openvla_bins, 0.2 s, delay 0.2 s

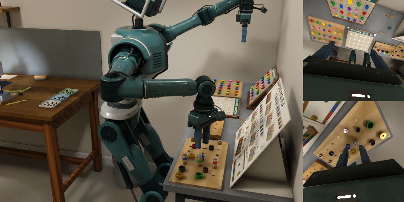R 177 146 1200, 1 93 36, -70 27 -67, 34. L 458 -314 1692, 1 93 36, -26 35 -90, 110. Base. Camera 655, -1 -93 -36

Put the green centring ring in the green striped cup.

123 151 115 128 128 128 78 128 128 128 128 128 128 255 128 128 128
